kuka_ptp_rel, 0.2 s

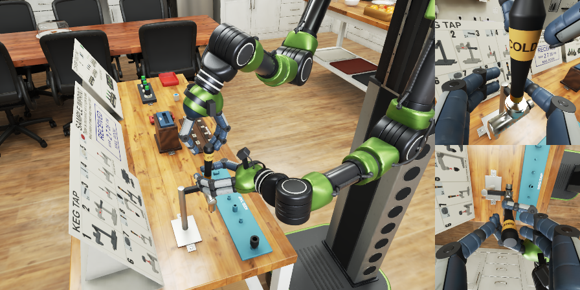R joints -38 36 85 -16 -84 -159, 601 142 299, 0 0 -100, -98 -22 0, 34, tips 0 -26 146, 12 25 146, -12 25 146. L joints 16 2 90 83 -89 8, 611 155 221, 83 -53 -17, -54 -84 0, 25, tips 0 23 146, 12 -19 147, -12 -18 146. Torso joints 798. Base. Camera 737 747 735, -22 -79 -57, -96 27 -1

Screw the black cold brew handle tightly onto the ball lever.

R: PTP_REL {A1 -0.01, A2 0.04, A3 -0.09, A4 -0.01, A5 0.03, A6 0.01}
R: GRIP(33.6)
L: PTP_REL {A1 -0.21, A2 -3.01, A3 3.43, A4 0.01, A5 0.15, A6 0.46}
L: GRIP(21.4)
